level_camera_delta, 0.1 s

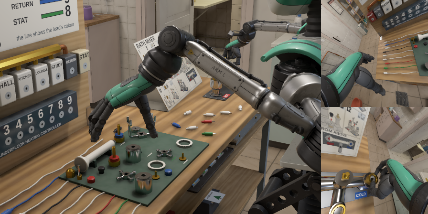R 328 554 1950, 1 100 0, -51 1 86, 14, tips 18 26 107, 18 65 107, 6 44 65, -10 42 57, -22 41 52. L -75 375 816, -1 100 0, 100 1 -2, 96, tips 15 12 123, 21 -106 124, 4 -106 125, -13 -107 122, -28 -104 102. Base. Camera 648, 0 36 93, 100 0 0

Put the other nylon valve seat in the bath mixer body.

R500500500500500500508t499496500i499508500m500499506r500499504l501498503 L500500500 B500500500
